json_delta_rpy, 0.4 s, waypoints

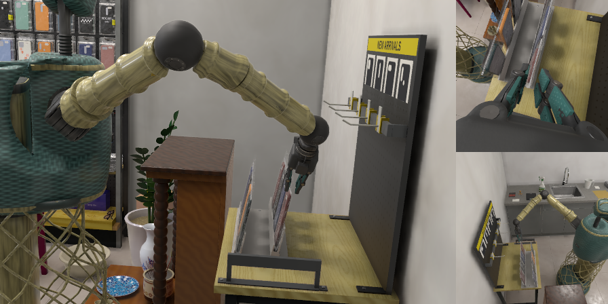R 740 -401 271, 3 52 -85, 92 -34 -18, 21. Base. Camera 96 -1779 717, 28 93 -23, 96 -28 5

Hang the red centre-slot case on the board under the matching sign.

{"arm": {"position": {"x": 0.8, "y": -0.4, "z": 1.4}, "rotation": {"roll": 0.3, "pitch": -0.2, "yaw": 0.0}, "grip": 0.00}}
